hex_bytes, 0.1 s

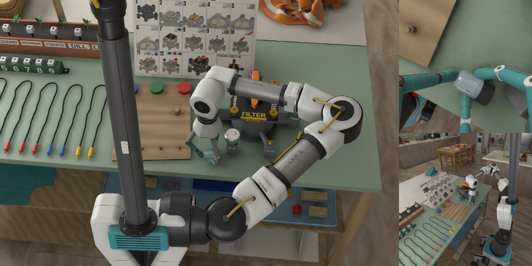R -7 1396 890, 0 100 0, 100 0 -5, 26, tips 0 -17 199, 18 11 199, -17 10 199. Base. Camera 1411, -2 82 57, 100 2 0

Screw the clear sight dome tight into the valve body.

8037FF7E7800800800F03800800800800800800800800800800800800
